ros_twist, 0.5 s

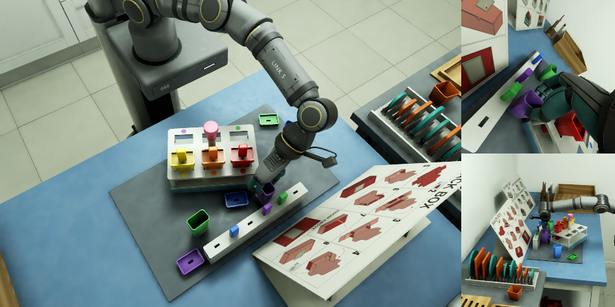R 613 -6 95, 0 0 -100, -4 -100 0, 25, tips 13 20 104, 18 57 105, 3 58 105. Base. Camera 817 -258 785, -40 29 -87, 56 83 2

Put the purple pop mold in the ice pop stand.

twist: {linear: {x: -0.067, y: -0.028, z: 0.228}, angular: {x: 0.00, y: 0.00, z: 0.47}}
gripper: {position: 0.010}
thumb: {thumb_x: 0.000, thumb_y: 0.000, thumb_z: 0.000}
index: {index_x: 0.000, index_y: 0.000, index_z: 0.000}
middle: {middle_x: 0.000, middle_y: 0.000, middle_z: 0.000}
cmd_vel: {linear: {x: 0.000, y: 0.000}, angular: {z: 0.000}}
